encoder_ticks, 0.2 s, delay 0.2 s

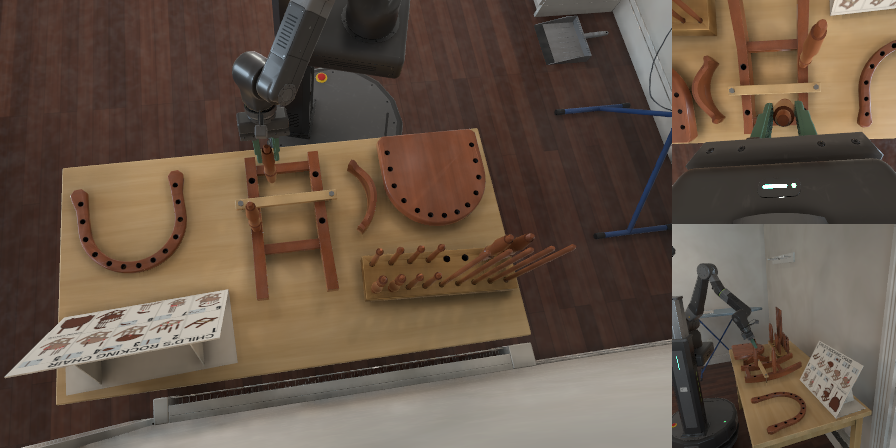R joints 112 40 89 23 37 -57, -147 -497 246, 11 -36 -93, -95 -31 0, 30. Torso joints 452. Base. Camera 6 -995 1303, 3 32 -95, 99 13 7
3321,2498,3055,2314,2468,1402,30,452,0,0,2048

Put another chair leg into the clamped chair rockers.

3398,2549,3019,2340,2469,1329,0,452,0,0,2048
